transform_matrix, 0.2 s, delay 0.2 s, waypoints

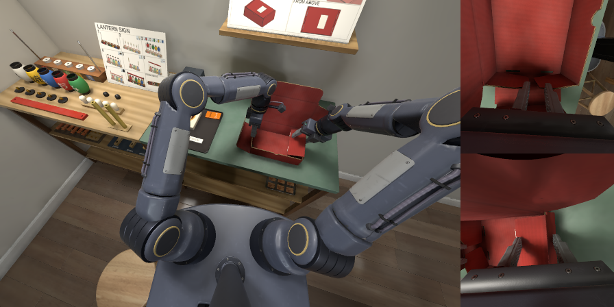R 494 -275 68, 27 27 -92, -19 -93 -32, 56. L 506 -64 74, -16 3 -99, -96 21 17, 26. Base. Head 5 60. Camera 39 4 672, 50 4 -87, 9 -100 0
right matrix: 0.942 -0.195 0.274 0.494 -0.268 -0.926 0.265 -0.275 0.202 -0.323 -0.925 0.068; gripper: 0.056
left matrix: -0.208 -0.964 -0.164 0.506 -0.978 0.205 0.031 -0.064 0.004 0.167 -0.986 0.074; gripper: 0.026
base: 0.000 0.000 0.000
head: 0.086 1.046

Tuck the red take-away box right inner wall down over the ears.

right matrix: 0.933 -0.201 0.298 0.495 -0.238 -0.966 0.095 -0.276 0.269 -0.160 -0.950 0.055; gripper: 0.049
left matrix: -0.206 -0.965 -0.163 0.506 -0.979 0.204 0.029 -0.064 0.005 0.166 -0.986 0.070
head: 0.070 1.032
